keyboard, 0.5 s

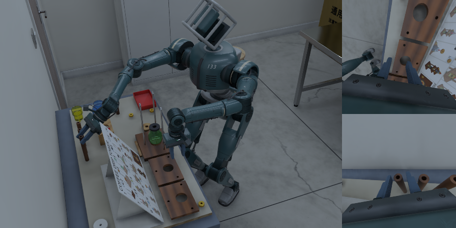R -477 1092 1240, -68 57 -45, -55 1 84, 38. L -23 1092 1114, 0 100 0, -95 0 -32, 39. Base. Camera 1252, -3 61 79, 100 5 0

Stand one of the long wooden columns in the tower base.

R> a2 f2 s2 x28
